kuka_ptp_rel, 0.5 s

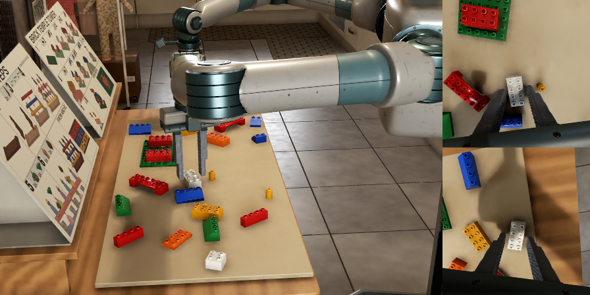R joints 97 43 -105 93 94 -79 56, 650 -278 59, 0 0 -100, -11 -99 0, 44. L joints 93 31 -101 107 -91 80 14, 573 122 44, 0 0 -100, -88 -48 0, 43. Torso joints 633. Base. Camera 289 1445 711, 14 -90 -41, -99 -15 -2

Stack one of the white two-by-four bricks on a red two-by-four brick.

L: PTP_REL {A1 -0.60, A2 -0.18, A3 -0.22, A4 -0.31, A5 -0.44, A6 -0.28, A7 -0.04}
